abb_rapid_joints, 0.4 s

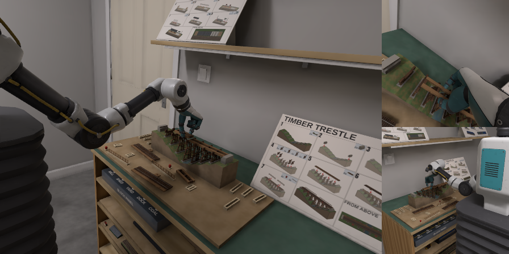R joints 40 -7 75 -8 -78 7, 640 -182 133, 0 4 -100, 100 -8 0, 14, tips 15 27 124, 15 66 125, 7 45 62, -10 42 56, -22 42 51. Torso joints 410. Base. Camera -37 -742 462, 74 59 -32, 65 -76 9
MoveAbsJ [39.7,-6.5,75.3,-7.8,-77.6,6.9], vmax, fine, tool0;
g_MoveTo 14.0;
Set_thumb [15.3,26.9,124.0];
Set_index [15.2,66.3,125.0];
Set_middle [6.5,45.4,62.4];
Set_ring [-10.0,42.3,55.9];
Set_little [-21.9,41.9,50.7];
Set_torso [410.3];
Set_base [0.0,0.0,0.0];

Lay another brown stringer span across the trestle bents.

MoveAbsJ [39.3,-6.5,74.8,-7.9,-76.6,7.1], vmax, fine, tool0;
g_MoveTo 0.0;
Set_thumb [16.1,43.4,119.4];
Set_index [17.2,51.3,120.5];
Set_middle [6.6,44.6,63.1];
Set_ring [-10.3,42.1,56.2];
Set_little [-21.5,41.9,50.6];
